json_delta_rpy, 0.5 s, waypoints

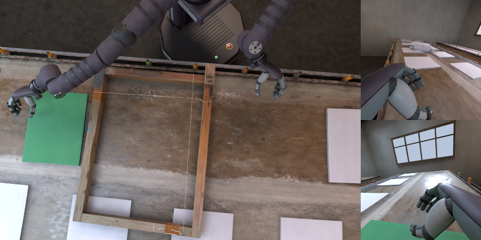R -11 -1101 858, 34 -67 -66, -75 -62 24, 40, tips 15 15 140, 21 69 140, 4 70 141, -13 70 136, -28 73 121. L 627 -237 926, 55 -46 -70, -71 -70 -10, 52, tips 15 -8 140, 21 -75 140, 4 -75 140, -13 -76 136, -28 -79 121. Camera 605 -678 2051, -12 8 -99, 64 77 -1

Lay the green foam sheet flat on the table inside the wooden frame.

{"right": {"position": {"x": -10.2, "y": -0.6, "z": -2.5}, "rotation": {"roll": -0.6, "pitch": 0.3, "yaw": -1.3}, "thumb": {"thumb_x": -0.1, "thumb_y": -0.3, "thumb_z": 0.0}, "index": {"index_x": 0.0, "index_y": 0.2, "index_z": 0.0}, "middle": {"middle_x": 0.0, "middle_y": -0.7, "middle_z": -0.8}, "ring": {"ring_x": 0.0, "ring_y": -0.1, "ring_z": 0.0}, "little": {"little_x": 0.0, "little_y": -0.2, "little_z": 0.0}}, "left": {"position": {"x": 3.7, "y": 6.7, "z": 1.2}, "rotation": {"roll": 0.1, "pitch": 0.0, "yaw": 0.1}, "thumb": {"thumb_x": 0.5, "thumb_y": 0.9, "thumb_z": -0.1}, "index": {"index_x": 0.2, "index_y": -0.5, "index_z": 0.1}, "middle": {"middle_x": -0.5, "middle_y": -0.5, "middle_z": -0.4}, "ring": {"ring_x": 0.0, "ring_y": -0.2, "ring_z": 0.0}, "little": {"little_x": 0.0, "little_y": 0.6, "little_z": -0.1}}}
